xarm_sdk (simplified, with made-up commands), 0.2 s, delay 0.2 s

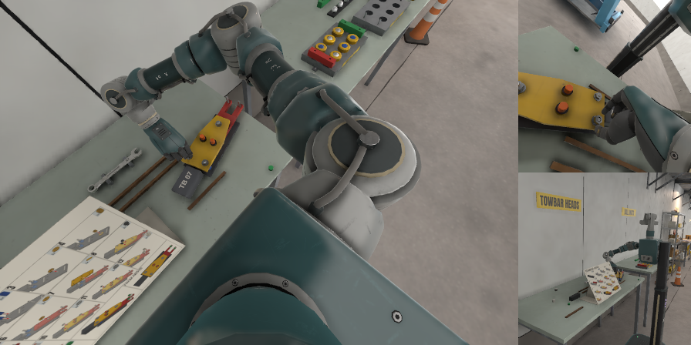R 465 -103 82, -1 0 -100, -100 3 1, 13, tips 15 27 125, 15 67 125, 6 43 74, -10 40 66, -21 39 59. Base. Head -49 69. Camera 91 -46 637, 23 -27 -93, -76 -65 0
arm.set_servo_cartesian([465.0, -102.6, 82.2, 179.4, -0.3, -91.9])
arm.set_gripper_position(118)
arm.move_thumb(14.8, 26.7, 124.6)
arm.move_index(15.1, 66.6, 125.1)
arm.move_middle(6.1, 43.3, 74.4)
arm.move_ring(-9.9, 39.9, 65.7)
arm.move_little(-21.4, 39.2, 59.3)
base.move(0.0, 0.0, 0.0)
head.move(-49.2, 68.8)

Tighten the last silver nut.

arm.set_servo_cartesian([463.5, -103.2, 69.0, 179.4, -0.2, -90.9])
arm.move_thumb(14.8, 26.8, 124.6)
arm.move_index(15.2, 67.5, 125.9)
arm.move_middle(5.7, 43.3, 74.0)
arm.move_ring(-9.9, 39.9, 65.8)
arm.move_little(-21.2, 39.2, 59.3)
base.move(0.0, -0.1, 0.0)
